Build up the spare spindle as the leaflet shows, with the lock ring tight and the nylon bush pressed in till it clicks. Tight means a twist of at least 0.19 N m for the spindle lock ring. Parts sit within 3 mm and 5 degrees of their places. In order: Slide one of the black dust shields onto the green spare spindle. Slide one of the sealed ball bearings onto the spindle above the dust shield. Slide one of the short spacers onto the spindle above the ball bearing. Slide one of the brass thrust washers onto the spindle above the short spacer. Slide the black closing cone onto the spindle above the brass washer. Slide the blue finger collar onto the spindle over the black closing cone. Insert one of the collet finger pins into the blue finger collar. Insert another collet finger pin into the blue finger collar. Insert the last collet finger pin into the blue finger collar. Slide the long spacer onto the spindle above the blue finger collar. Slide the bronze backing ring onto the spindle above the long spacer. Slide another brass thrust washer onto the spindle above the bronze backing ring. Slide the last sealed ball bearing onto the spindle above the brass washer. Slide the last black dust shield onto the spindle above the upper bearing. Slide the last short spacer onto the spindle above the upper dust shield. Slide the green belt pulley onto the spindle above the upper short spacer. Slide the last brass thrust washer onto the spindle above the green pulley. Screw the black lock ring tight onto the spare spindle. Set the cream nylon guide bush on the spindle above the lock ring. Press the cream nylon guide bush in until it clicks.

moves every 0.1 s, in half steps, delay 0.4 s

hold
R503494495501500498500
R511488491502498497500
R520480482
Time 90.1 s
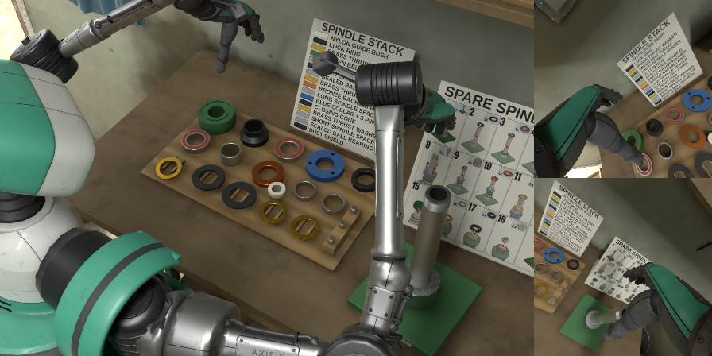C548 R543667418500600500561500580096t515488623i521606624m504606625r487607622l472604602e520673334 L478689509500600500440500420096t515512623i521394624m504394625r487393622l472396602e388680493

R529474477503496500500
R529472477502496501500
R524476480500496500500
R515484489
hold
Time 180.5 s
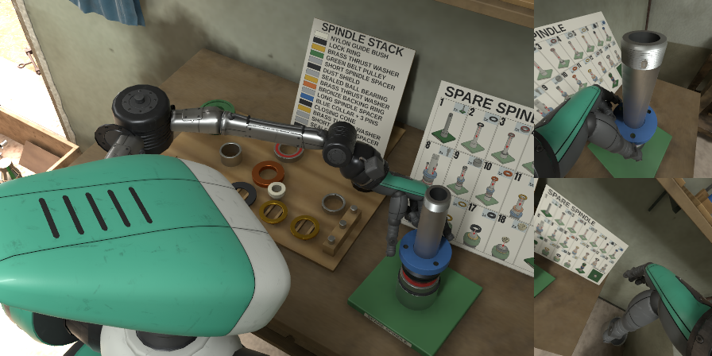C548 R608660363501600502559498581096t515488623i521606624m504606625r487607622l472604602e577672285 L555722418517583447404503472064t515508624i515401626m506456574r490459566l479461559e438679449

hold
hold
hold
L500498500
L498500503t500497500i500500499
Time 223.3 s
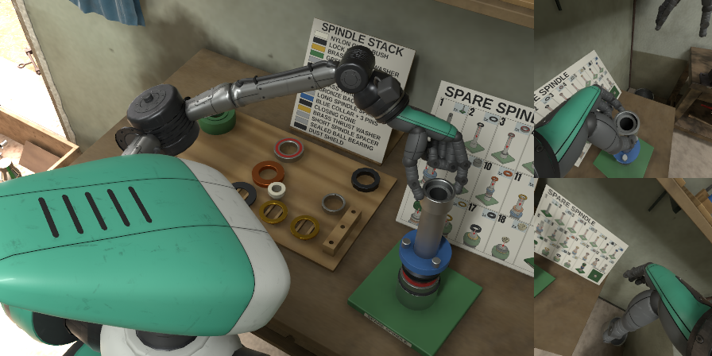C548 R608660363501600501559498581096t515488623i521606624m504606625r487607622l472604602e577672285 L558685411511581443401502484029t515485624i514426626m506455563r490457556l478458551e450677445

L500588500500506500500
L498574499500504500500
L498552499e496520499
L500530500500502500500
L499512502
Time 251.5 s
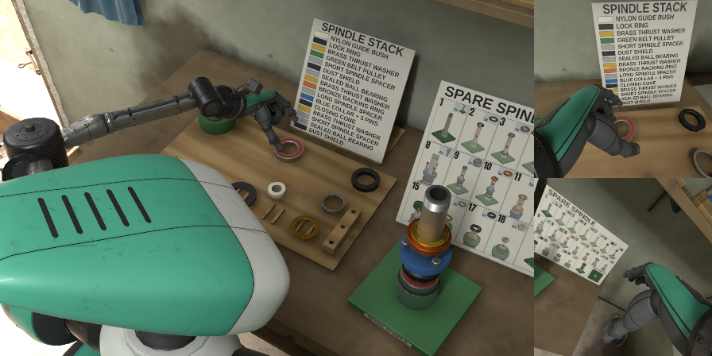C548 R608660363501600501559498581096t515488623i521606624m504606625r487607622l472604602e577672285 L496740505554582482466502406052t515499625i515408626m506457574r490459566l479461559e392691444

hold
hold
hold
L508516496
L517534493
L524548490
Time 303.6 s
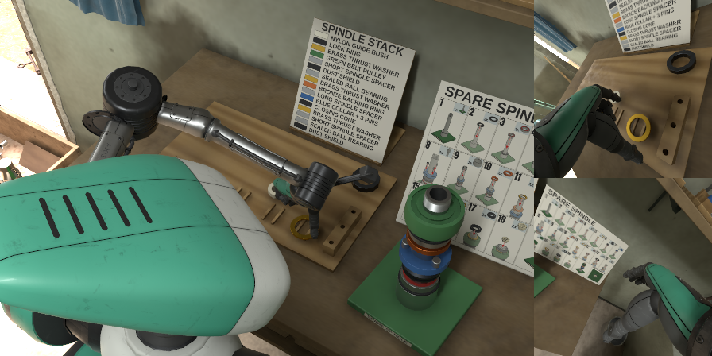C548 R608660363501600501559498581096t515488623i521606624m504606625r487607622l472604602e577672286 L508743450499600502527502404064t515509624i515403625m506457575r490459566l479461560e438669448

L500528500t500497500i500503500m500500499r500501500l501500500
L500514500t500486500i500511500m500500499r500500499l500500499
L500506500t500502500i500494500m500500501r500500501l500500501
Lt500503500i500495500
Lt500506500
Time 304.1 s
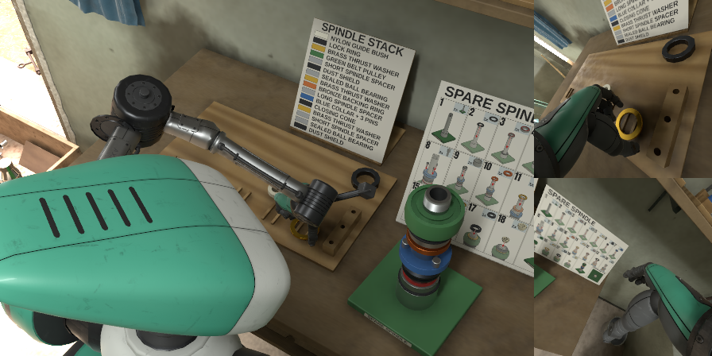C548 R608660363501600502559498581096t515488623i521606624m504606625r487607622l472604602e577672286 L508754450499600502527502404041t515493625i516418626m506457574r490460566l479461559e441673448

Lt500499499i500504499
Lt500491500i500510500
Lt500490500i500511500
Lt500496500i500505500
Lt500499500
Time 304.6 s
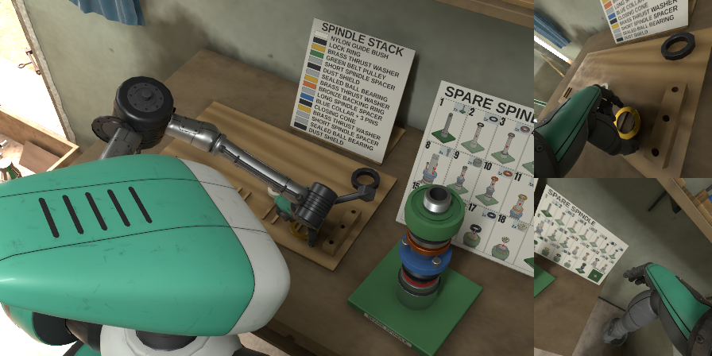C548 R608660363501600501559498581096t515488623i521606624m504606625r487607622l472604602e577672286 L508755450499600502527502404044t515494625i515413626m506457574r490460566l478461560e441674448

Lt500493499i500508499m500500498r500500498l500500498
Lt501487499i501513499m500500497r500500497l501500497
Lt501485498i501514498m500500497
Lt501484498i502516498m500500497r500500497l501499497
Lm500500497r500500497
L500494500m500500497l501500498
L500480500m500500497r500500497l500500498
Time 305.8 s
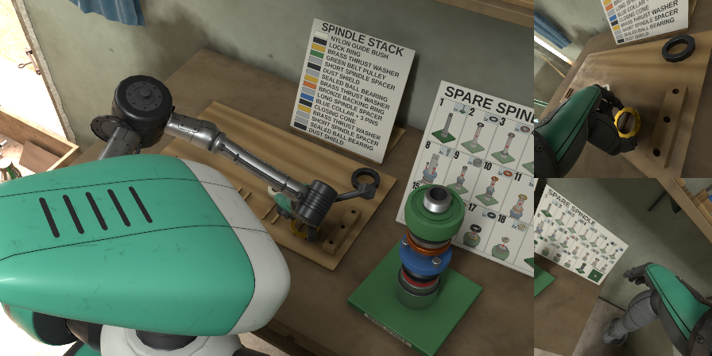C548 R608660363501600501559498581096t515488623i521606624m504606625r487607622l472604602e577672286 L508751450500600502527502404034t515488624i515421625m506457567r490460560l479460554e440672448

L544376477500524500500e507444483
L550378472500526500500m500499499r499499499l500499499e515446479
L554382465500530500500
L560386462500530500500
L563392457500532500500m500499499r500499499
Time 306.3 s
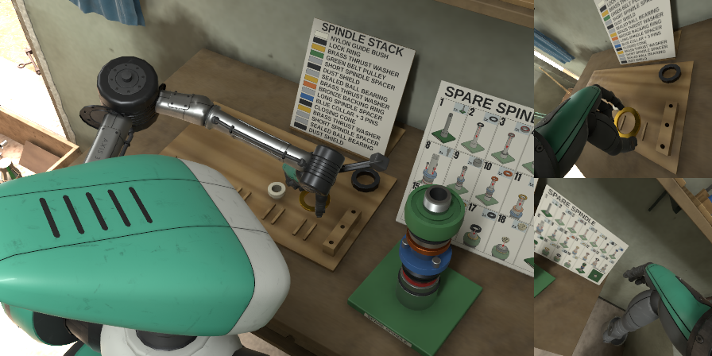C548 R608660363501600501559498581096t515488623i521606624m504606625r487607622l472604602e577672286 L515724447500600502514502401034t515488624i515421625m507457564r490459557l478459552e439660446

L567398452500534500500
L570404444500536500500e542462461
L571410438500536500500e543462457
L576418429498538499500e551470453
L578432423500538497500e554480452
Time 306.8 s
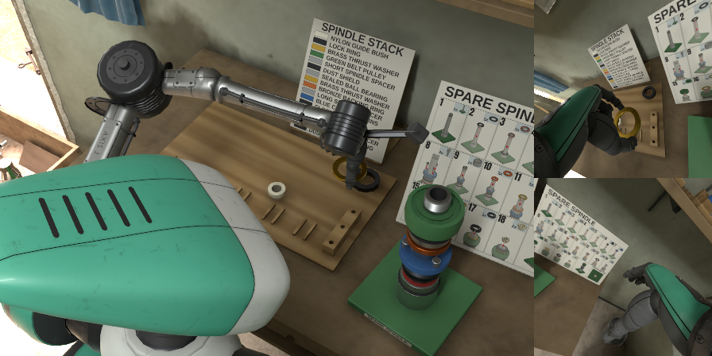C548 R608660363501600501559498581096t515488623i521606624m504606625r487607622l472604602e577672286 L531695437500600502486502401035t515488624i515421625m507455563r490458556l478458551e446649439

L573458422501534498500e555490454
L565480426501528498500e550496457
L548506441498516499500e542502466
L533520457
L515524479
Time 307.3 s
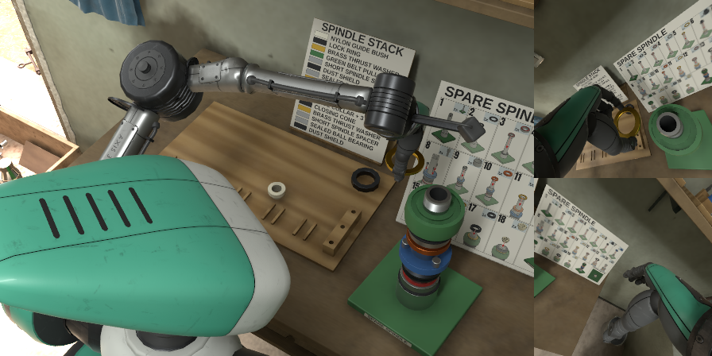C548 R608660363501600501559498581096t515488623i521606624m504606625r487607622l472604602e577672286 L548677421500600501458501409035t515488624i515421625m507455562r490458556l478459551e457643430

L505518493501500498500
hold
hold
hold
L500502500
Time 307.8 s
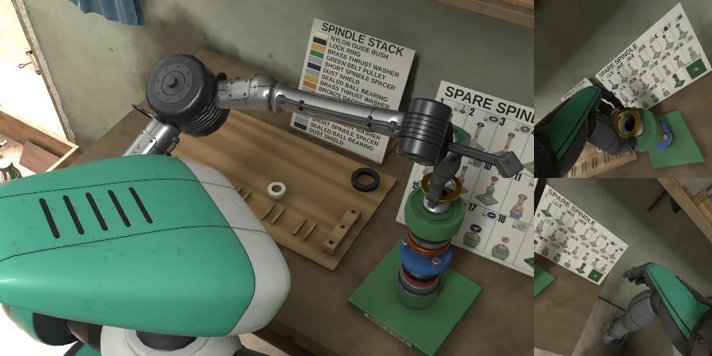C548 R608660363501600501559498581096t515488623i521606624m504606625r487607622l472604602e577672286 L558680409501600501449502414035t515488624i515421625m507455562r490458556l478459551e467644422

L498508499500492500500
L497514500500484500500
L498514499500472500500
L498512499500462500500
L498510499500456500500
L500510500500458500500
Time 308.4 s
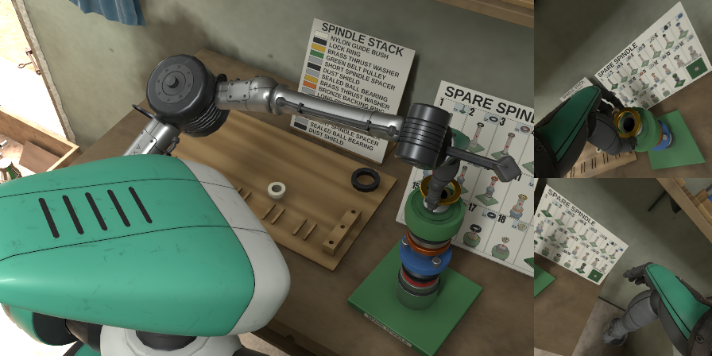C548 R608660363501600501559498581096t515488623i521606624m504606625r487607622l472604602e577672286 L558681409501600502450502413035t515488624i515421625m507455562r490458556l478459551e467644422

L500506500500474500500
L500502500500490500500
hold
hold
L498512499
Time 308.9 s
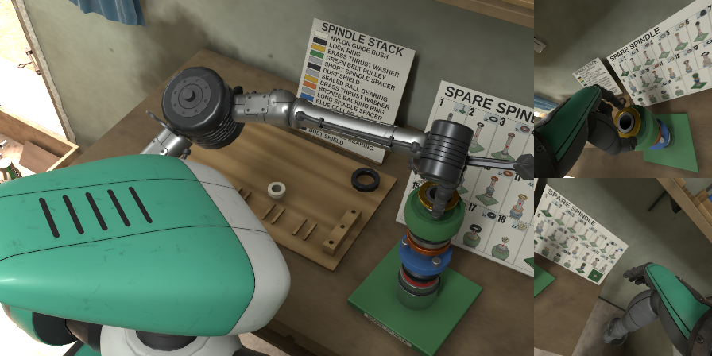C548 R608660363501600501559498581096t515488623i521606624m504606625r487607622l472604602e577672286 L558685409501600501483501401035t515488624i515420625m507455562r490458556l478459551e474646415

L500524500e500502503
L500522500
hold
hold
hold
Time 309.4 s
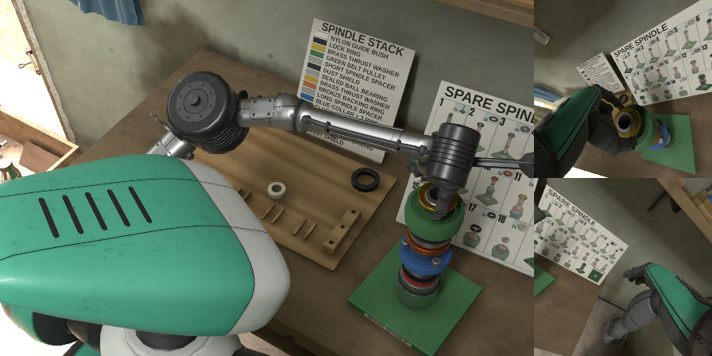C548 R608660363501600501559498581096t515488623i521606624m504606625r487607622l472604602e577672286 L558686409501600501485501401035t515488624i515420625m507455562r490458556l478459551e474646415

Lt501489499i500512498r500499500
Lt500496500i500504500r500499500
Lt500501500i500499500r500501500
Li501499500r500501500
Lt500502500i501499500
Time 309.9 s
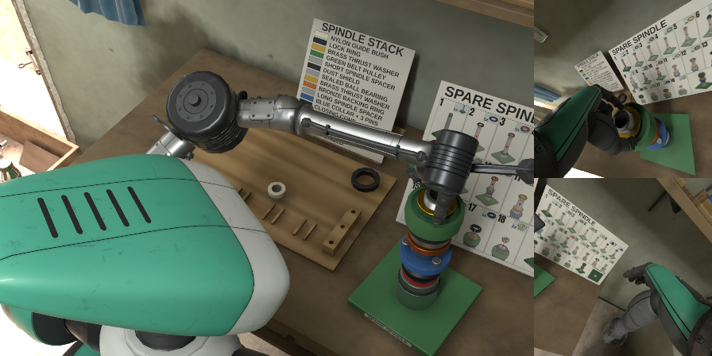C548 R608660363501600501559498581096t515488623i521606624m504606625r487607622l472604602e577672285 L558688409501600501485501401035t515488624i515420625m507455562r490458556l478459551e474646415

Lt500503500i500498500
Lt500507500i500494500m500501502r500500501l500501501
Lt500510500i500492500m500501506r500502503l501502503
Lt500511500i500494500r500501506l501502505
Lt500509500m500500506
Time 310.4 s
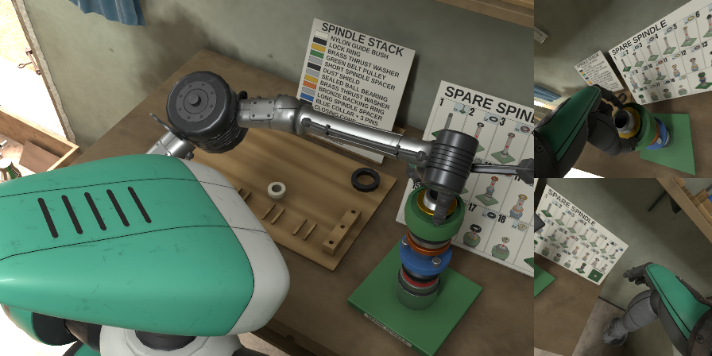C548 R608660363501600501559498581096t515488623i521606624m504606625r487607622l472604602e577672285 L558688409501600501485501401038t515489624i516418625m507455562r490458556l478459551e474646415

Lt500504500m499500506r500500503
Lt500501500r500500502l500500502
L500498500t500497500i500502500m500500504r500500504l500500504
Lt500490501i500508500m500501500r500500502l500500502
L494496501t500485501i500513500m500500497r500500498l500499498
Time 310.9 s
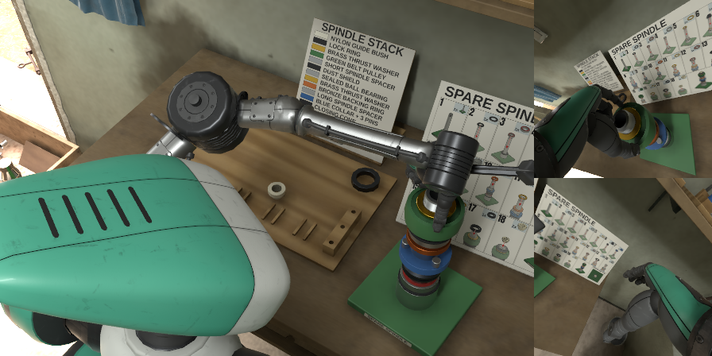C548 R608660363501600501559498581096t515488623i521606624m504606625r487607622l472604602e577672285 L558688409500600501484501401053t515502624i515410625m507456571r490459562l479461556e474646415

L475490507t500485500i500511500l501500497
L453486518t500491500m500500497r500500497l501499497
L437488546500498500500t500507499i500488499m500500503r500500502l501501503
L436500572500494500500i499487500m500500504r500499503
L454524595500492500500e445510556
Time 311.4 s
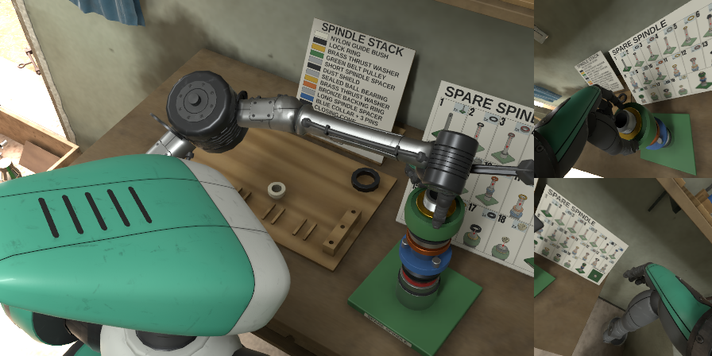C548 R608660363501600502559498581096t515488623i521606624m504606625r487607622l472604602e577672286 L556688410500600501484501401036t515490625i515420626m506456571r490459562l479460556e473646417

L478550607499490502500i500497500r500500502l500500501e463522545
L495568610500488503500t500501500e482536536
L505578607502488501500e492540529
L507584601500488500500
L506586598500488500500
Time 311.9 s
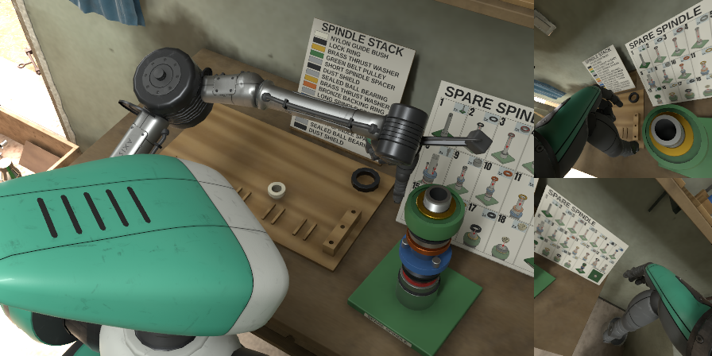C548 R608660363501600501559498581096t515488623i521606624m504606625r487607622l472604602e577672286 L543691428501600501489501401048t515497624i515410625m506456574r490459565l479461559e460647430

L504590597501488498500
L502594593501490498500
L499596590501490498500e507548510
L497596586501492498500
L495588580
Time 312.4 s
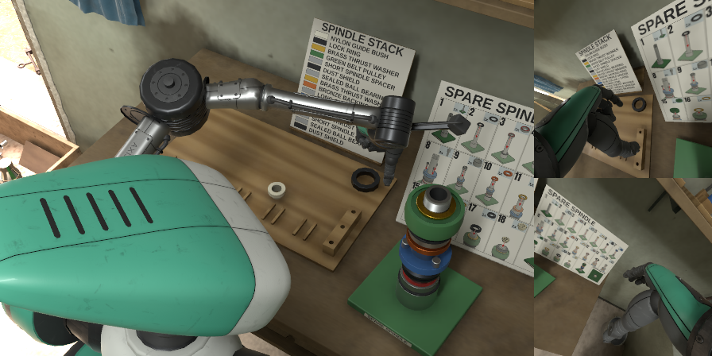C548 R608660363501600502559498581096t515488623i521606624m504606625r487607622l472604602e577672286 L544713455500600501500501400049t515497624i515410625m506456574r490459566l479461559e459659436

L492580570
L492562556
L495544541
L499522522
hold
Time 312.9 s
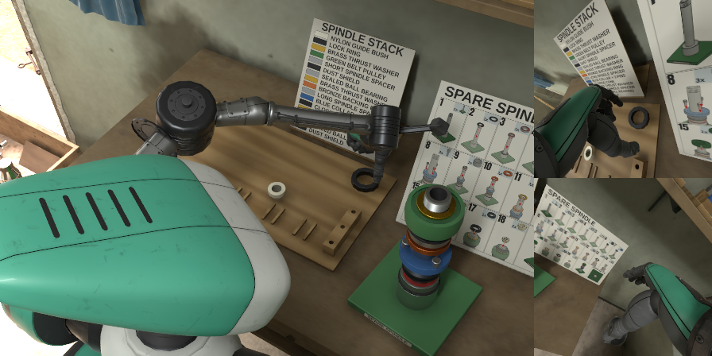C548 R608660363501600501559498581096t515488623i521606624m504606625r487607622l472604602e577672286 L543736476500600501506501400049t515497624i515410625m506456574r490459566l479461559e461672439

hold
L500498500500498500500
hold
hold
hold
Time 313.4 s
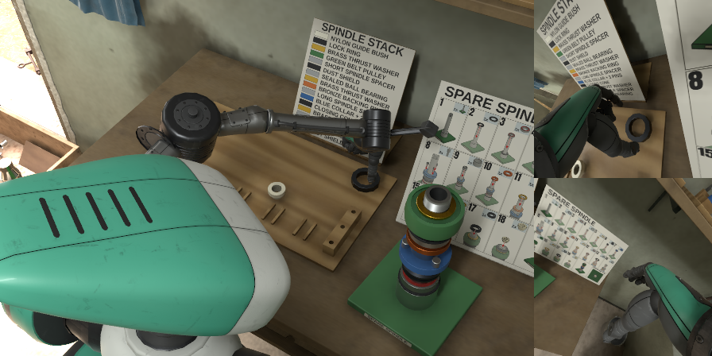C548 R608660363501600501559498581096t515488623i521606624m504606625r487607622l472604602e577672286 L542742482500600501505501400049t515497624i515410625m506456574r490459566l479461559e461676439

Lt500502500i501498500m500500504
Lt500506500i503495500m499498520
Lt500509501i506488500m499477542
Lt500511500i506487499m500445545
Lt500509499i506492499m501447529
Lt500506498i503497499m501464508
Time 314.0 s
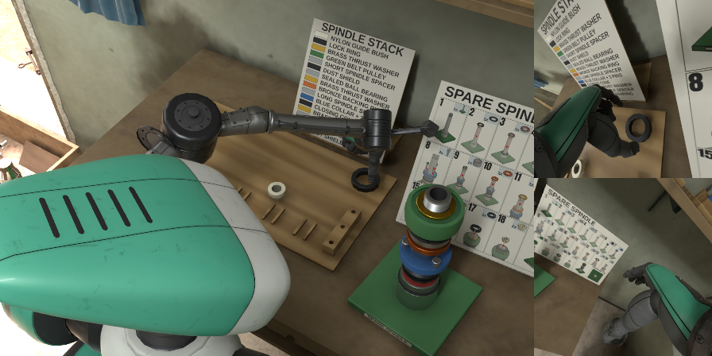C548 R608660363501600501559498581096t515488623i521606624m504606625r487607622l472604602e577672286 L542742482500600501506501400050t515498624i516409625m506457577r490459566l479461559e461676439

Lm501483500
Lm500491500
Lt500496501i501500500m500499500
L498510499t500490501i500505500m500510500
L498526499t500485501i500510500m500511500
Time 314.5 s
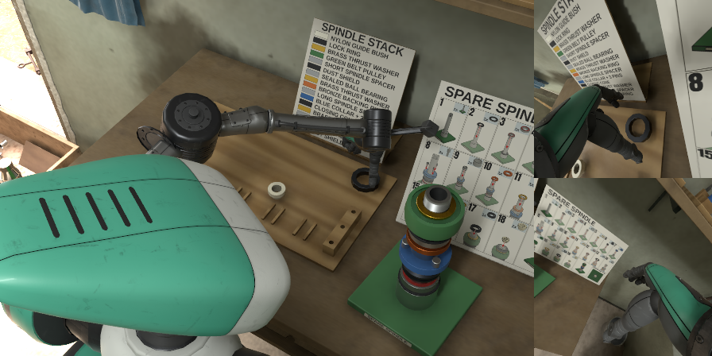C548 R608660363501600501559498581096t515488623i521606624m504606625r487607622l472604602e577672286 L542742482500600501506501400096t515512623i523396625m506401625r490459566l479461559e461676439

L497542500t500493501m500511500
L497550500t500494500i500505498m500505500e508520496
L500546500t500497500i500494499m500501500
L501536498t500491500i500497500m500502500r500500499l500500499
L500522500t500499500i500501500m501500500r500501500l500499500
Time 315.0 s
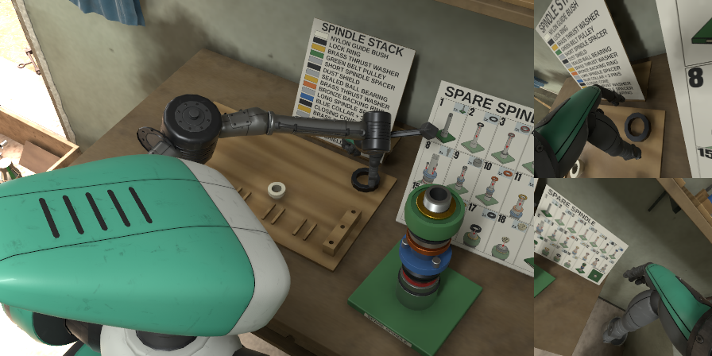C548 R608660363501600501559498581096t515488623i521606624m504606625r487607622l472604602e577672286 L542746482500600501506501400079t515500624i523406627m506405625r490459566l479461559e462679439

Lt500496500i500507500m500503499
L498502499t500503500i500505500m500501500r500500501l500500501
Lt500503500
Lt500501500m500501500
Lt500494500i500505500m500506500
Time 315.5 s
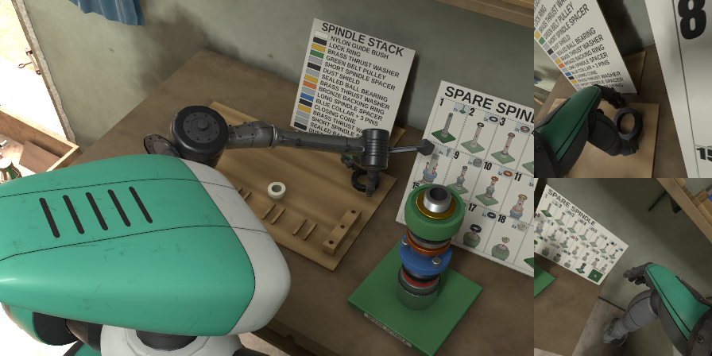C548 R608660363501600501559498581096t515488623i521606624m504606625r487607622l472604602e577672286 L542755482500600501506501400071t515494625i523405626m506409625r490460565l479461559e463682438

Lt500489500i500511500m500512500
Lt500489500i500511500m500511500
Lt500498500i501500500m500501500
Lt500492499i500501500m500502499r500500498l500500498
Lt501483498i499504499m500505498r500500497l501500497
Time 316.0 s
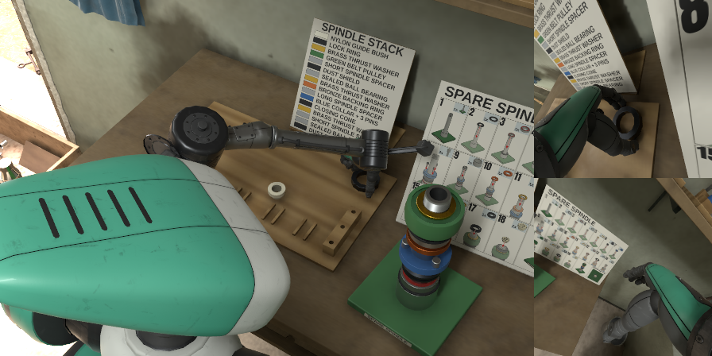C548 R608660363501600501559498581096t515488623i521606624m504606625r487607622l472604602e577672286 L542755482500600501506501400061t515492625i523415626m506416625r490460566l479461560e463682438

Lt501480497i499508499m500508498
Lt501482498r500500497l501499497
Lt501479497i500511499m500512498r500500497
Ll500500498
Lm500512498r500500497l500500498
Lt501478497l500500498
L499490502
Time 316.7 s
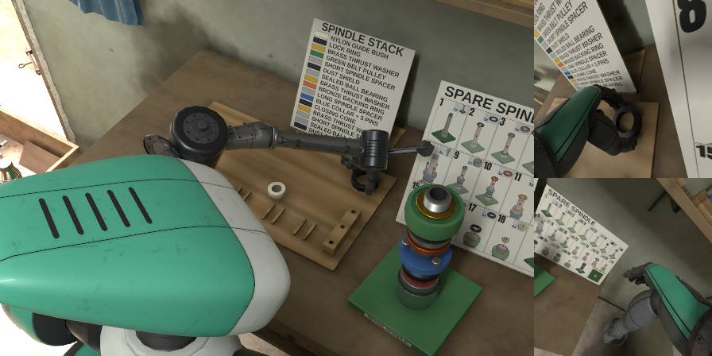C548 R608660363501600502559498581096t515488623i521606624m504606625r487607622l472604602e577672286 L542755481500600501506501400054t515488624i524418625m506418625r491460562l479460556e463682438

L500474500r499499497l500499498
L503448495
L508424489
L511400478500502500500e496446499
L516388467500504500500r500498499l500499499e499440494
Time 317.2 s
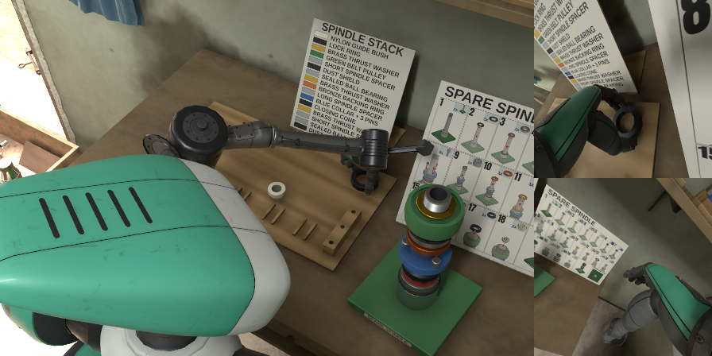C548 R608660364501600501559498581096t515488623i521606624m504606625r487607622l472604602e577672286 L541753482500600501506501400054t515488624i524419625m506419625r490460559l479460553e462681438

L520382455502508501500e499442492
L523386447500514500500e500444490
L522388442500518500500e501444488
L523390437500520500500e499444484
L521396429500522500500
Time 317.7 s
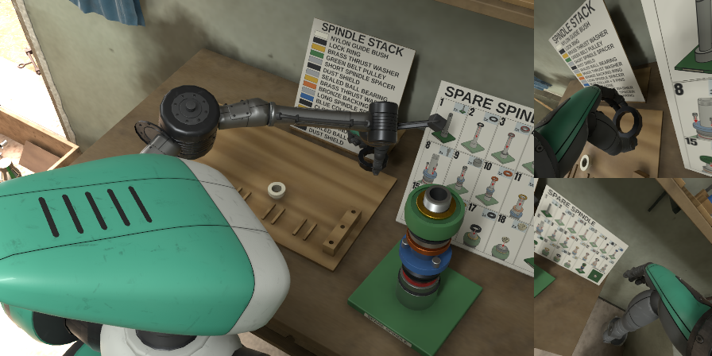C548 R608660363501600501559498581096t515488623i521606624m504606625r487607622l472604602e577672286 L545729475500600502503502400054t515488624i524419625m506419625r490458556l478458551e461669438

L520398424500524500500
L518404420499526502500
L517406414499528502500
L515412410500530500500e500456476
L514420402500532500500e501458474
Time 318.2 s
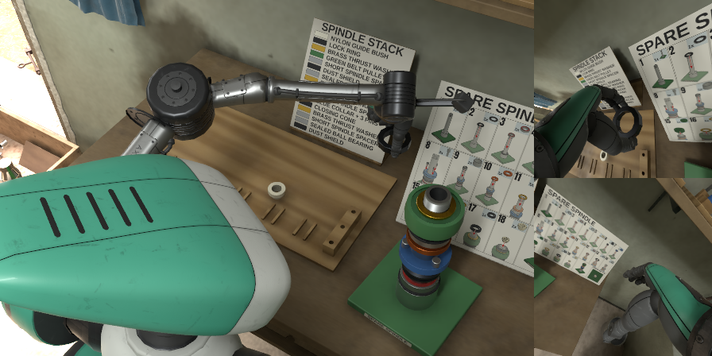C548 R608660363501600501559498581096t515488623i521606624m504606625r487607622l472604602e577672286 L551702459501600502485502401054t515488624i524419625m506419625r490457556l478458551e461655434

L512430398500532500500e500464476
L509440391498534499500e502468477
L506458391498534499500
L503476399499532502500
L505496417499526502500
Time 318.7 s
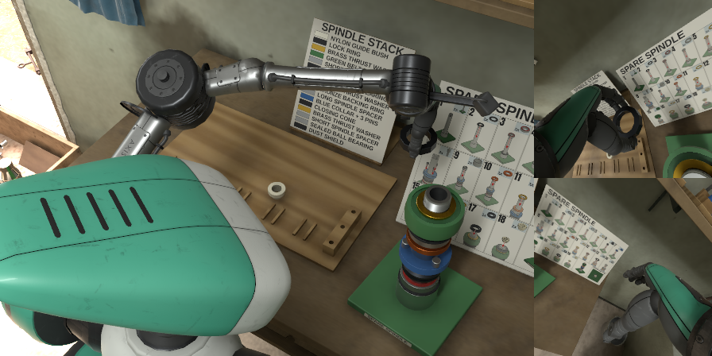C548 R608660363501600501559498581096t515488623i521606624m504606625r487607622l472604602e577672286 L555680435501600502459502409054t515488624i524419625m506419625r490457556l478458551e461645428

L507514439500518500500
L506522465498508499500
L502520484
L500512497
hold
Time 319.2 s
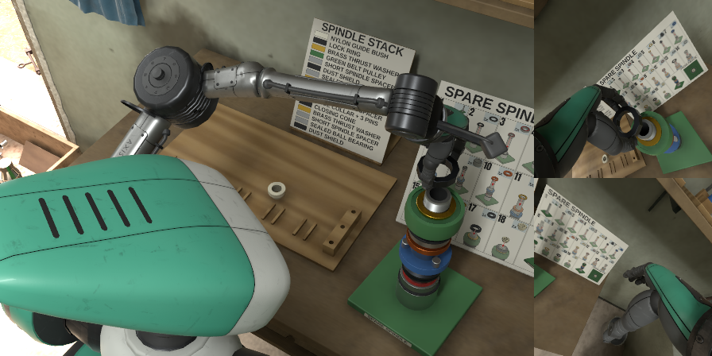C548 R608660363501600501559498581096t515488623i521606624m504606625r487607622l472604602e577672286 L557676412501600502438502422054t515488624i524419625m506419625r490457556l478458551e463642424

hold
hold
L498504499
L497510498
L497516498
L498518499
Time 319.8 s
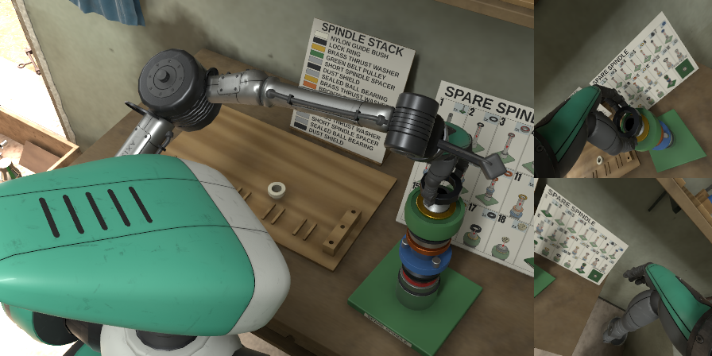C548 R608660363501600501559498581096t515488623i521606624m504606625r487607622l472604602e577672286 L558679410501600501437502422054t515488624i524419625m506419625r490457556l478458551e464643424

L500520500
L500520500500508500500
L499512502500544500500e475514531
L497504500500582500500e458528551
L497502500500604500500
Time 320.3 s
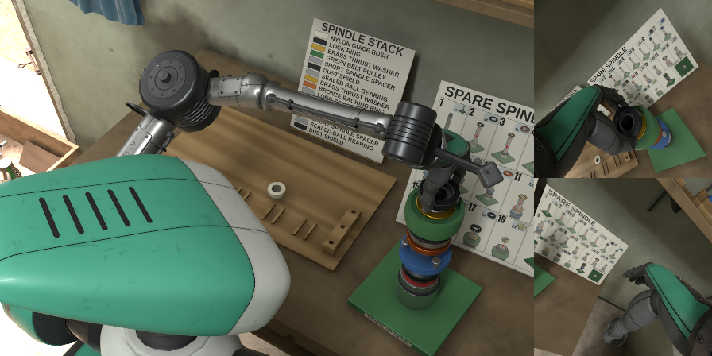C548 R608660363501600501559498581096t515488623i521606624m504606625r487607622l472604602e577672286 L558683409501600501437502422054t515488624i524419625m506419625r490457556l478458551e464645426

L497502500498608499500
L499502502498610499500e484564540
L499502502500610500500
L499500502500610500500
L500500500498602499500
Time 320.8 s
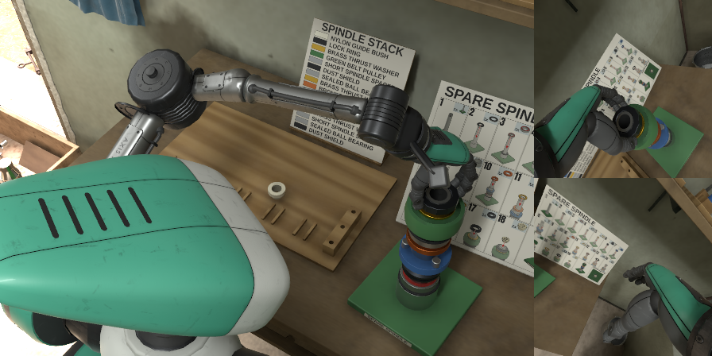C548 R608660364501600501559498581096t515488623i521606624m504606625r487607622l472604602e577672286 L557685410502600501403502477054t516488624i524419625m506419625r490457556l478458551e456654437

L500500500498568499500
L500500500498528499500
hold
hold
L505502496t500484498i499507499m500509498
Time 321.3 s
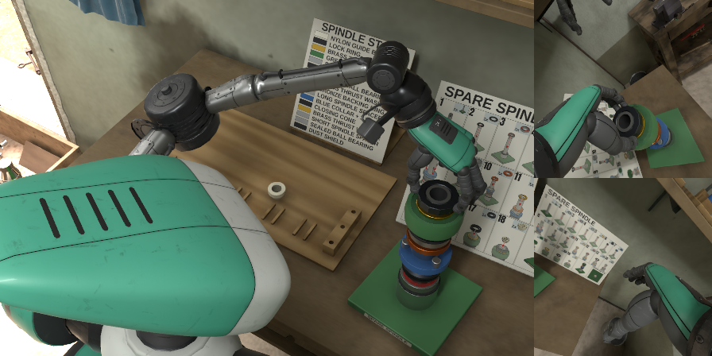C548 R608660363501600501559498581096t515488623i521606624m504606625r487607622l472604602e577672286 L557685410502600499419502558054t516488624i524419625m506419625r490457556l478458551e461667437

L510504493t500494500i499502500m500503500
L513504489t500499500i500499500m500499500e507492493
L520504490t500499500i500497500m500497500
L535504503500492500500t500498500i501496500m500496500
L552504517500484500500t499496500i500496500m500496500
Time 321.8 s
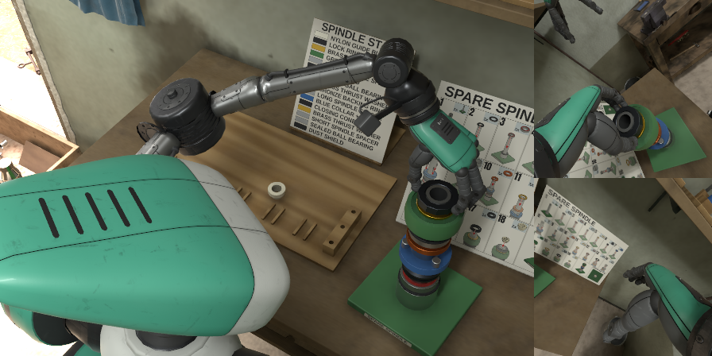C548 R608660364501600501559498581096t515488623i521606624m504606625r487607622l472604602e577672286 L558685410502600499420502560054t516489624i524420625m506420625r490457556l478458551e462667437

L562504513500480500500t499496500i500494500m500494500r500501501l500501501
L563504494498480499500t500497500i500493500m500493500r500503503
L553502471500478497500t502497501i500495500r500502506l501502505e531482468
L539498456501478498500t504497501r500501504l501501504e520476472
L516496447501478498500t506496501i499499500r500500503l501502504
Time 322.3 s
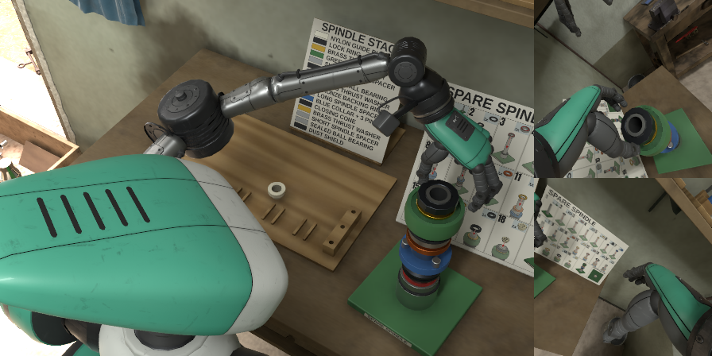C548 R608660364501600501559498581096t515488623i521606624m504606625r487607622l472604602e577672286 L566686412501600499415501553069t513499624i524415625m506415625r490458556l478458551e469665431

L492498445500478500500t509498501r500500502l500501504
L470500456500476500500t512503501r500500502
L455500473500476500500t510507500r500500502
L445500498500478497500t506509500r500500502
L443500518498478499500t502510499r500500502l501500501
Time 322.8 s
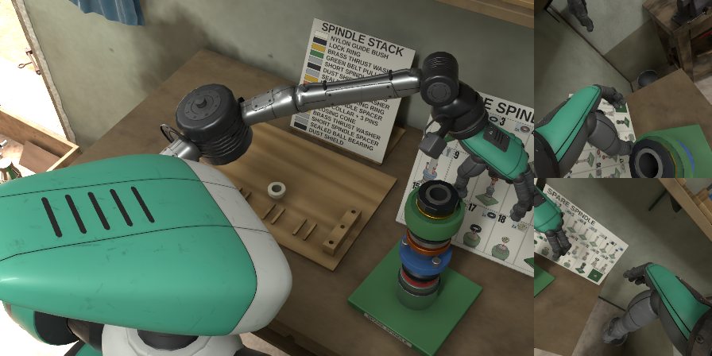C548 R609661363501600501559498581096t515488623i521606624m504606625r487607622l472604602e577672286 L575686403501600499407501537064t510489624i524410625m507410625r490460562l479461557e473661426

L452502539500478500500t498510499r500500502
L467500553500478500500t495508499e457488526
L489500563500480500500t493505499
L508500565500480500500t492501500
L529500555500480500500t491498500
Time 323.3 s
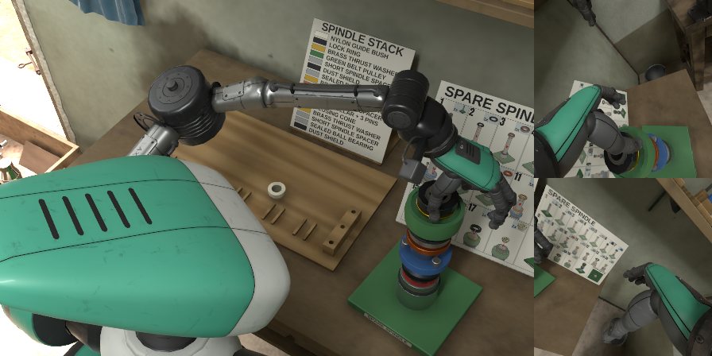C548 R608660363501600502559498581096t515488623i521606624m504606625r487607622l472604602e577672286 L563686402502600500402502518072t523497624i524410625m507410625r490460565l479461559e461658435

L546500543500478500500t492495500
L556500521500478500500t495493500
L557500499500478500500t500492501
L547498475500480500500t503494501
L533498457501480498500t506495501e535480461
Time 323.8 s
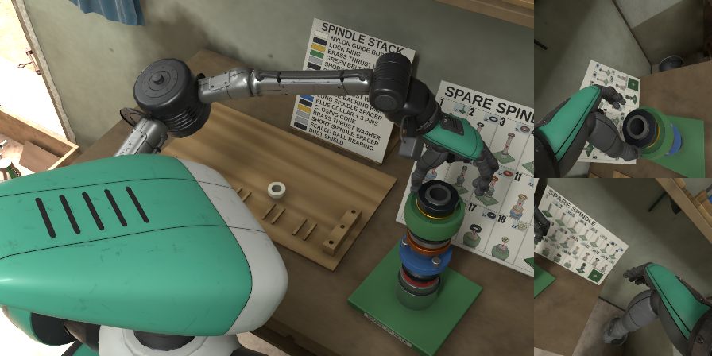C548 R608660364501600501559498581096t515488623i521606624m504606625r487607622l472604602e577672285 L565686417502600500400502500078t512503624i524410625m507410625r490460566l479461560e460657435

L510500448503478500500t508497501e518474471
L490500446500478500500t510502501e502472484
L467502454500478500500t510508500
L449502471501478498500t507513500
L439500496500478500500t502514499
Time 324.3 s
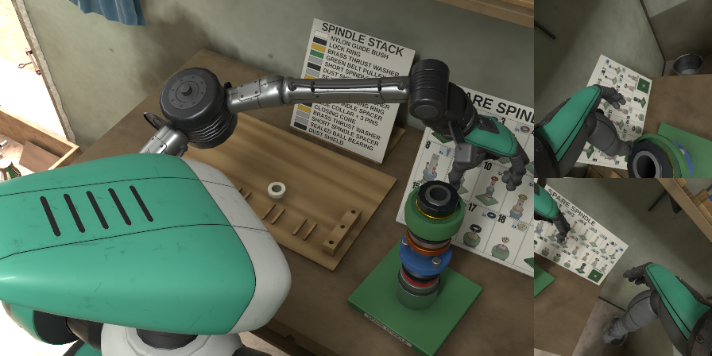C548 R609661364501600501559498581096t515488623i521606624m504606625r487607622l472604602e577672286 L576686412502600500402502482063t508488624i524410625m506410625r490460566l479461560e469654426

L440498518500478500500t498511499
L449500540500478500500t496508499
L463500555500478500500t494504499
L483500562499480502500t493500500e479496512
L503500564500480500500t492497500e497496500
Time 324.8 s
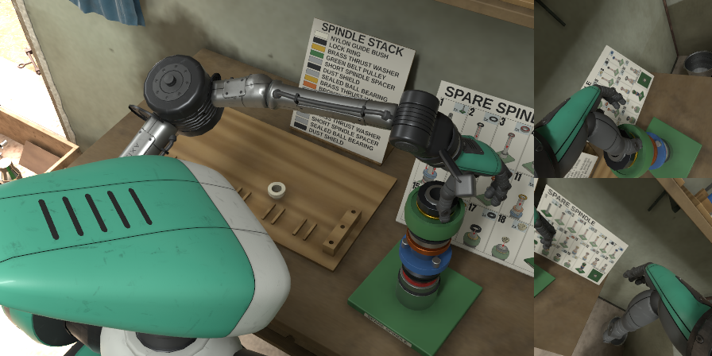C548 R608660363501600502559498581096t515488623i521606624m504606625r487607622l472604602e577672285 L565686407502600501407502464073t522498624i524410625m506410625r490460566l479461560e462648429

L526498556500480500500t494495501
L541500542502478501500t497493501
L552500517502478501500t501493501
L552500496500478500500t504491501
L544500473501480498500t507493501
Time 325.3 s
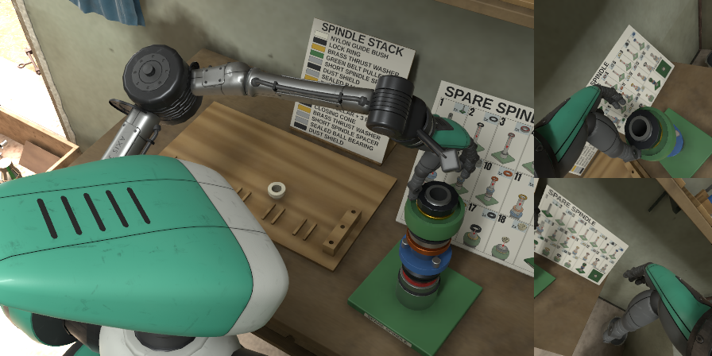C548 R608660363501600501559498581096t515488623i521606624m504606625r487607622l472604602e577672286 L561686421502600500415502448078t512503623i524410625m506410625r490460566l479461560e458647432

L530500455501480498500t510498501e548510461
L511500444501478498500t511503501e533512472
L488502442500478500500t510509500
L463504452500478500500t505513500
L446502469501478498500t500514499
